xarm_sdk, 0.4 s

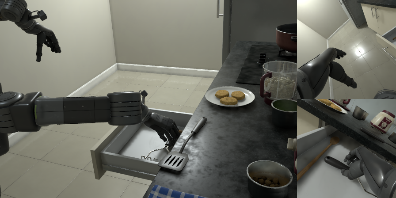R 490 -545 34, 22 -16 -96, 4 -98 17, 24, tips 14 26 124, 20 67 126, 3 65 126, -13 62 122, -27 62 109. L 432 -71 375, 0 0 -100, -100 0 0, 96, tips 15 12 123, 21 -106 124, 4 -106 125, -13 -107 122, -28 -104 102. Camera -507 -927 715, 82 38 -42, 39 -92 -7
right.set_servo_cartesian([490.4, -544.8, 33.8, 169.9, -12.0, 4.4])
right.set_gripper_position(217)
right.move_thumb(14.3, 26.3, 124.4)
right.move_index(20.4, 66.9, 125.6)
right.move_middle(3.4, 64.6, 125.6)
right.move_ring(-12.8, 62.5, 121.7)
right.move_little(-27.2, 61.7, 109.5)
left.set_servo_cartesian([432.0, -71.4, 374.9, 179.8, 0.1, -90.0])
left.set_gripper_position(850)
left.move_thumb(15.1, 12.0, 123.1)
left.move_index(21.1, -105.7, 124.2)
left.move_middle(4.0, -106.2, 125.3)
left.move_ring(-12.5, -106.9, 121.6)
left.move_little(-28.1, -104.4, 102.2)

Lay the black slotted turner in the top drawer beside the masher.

right.set_servo_cartesian([490.0, -544.5, 122.4, 169.9, -11.9, 4.4])
right.set_gripper_position(435)
right.move_thumb(15.3, 14.4, 124.4)
right.move_index(20.4, 78.9, 125.6)
right.move_middle(3.4, 78.6, 125.6)
right.move_ring(-12.8, 79.4, 121.7)
right.move_little(-28.3, 80.6, 109.6)
left.set_servo_cartesian([431.6, -71.3, 375.1, 179.9, 0.0, -90.0])
